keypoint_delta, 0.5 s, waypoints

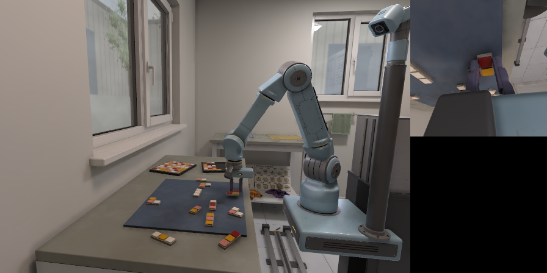R 120 349 898, 0 100 0, 99 0 -14, 23. Base. Camera 386, 0 15 99, 100 -1 0

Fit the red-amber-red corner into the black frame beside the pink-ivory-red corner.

R510472577505500498494500502 B500500500
